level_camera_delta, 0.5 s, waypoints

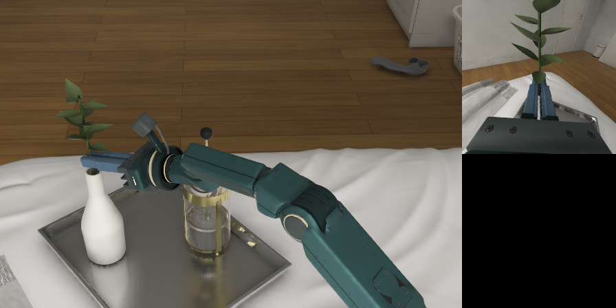R -225 615 773, -84 28 47, 49 0 87, 3. Camera 845, 1 61 79, 100 -1 0

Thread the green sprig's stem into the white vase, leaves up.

R500510500500500500521
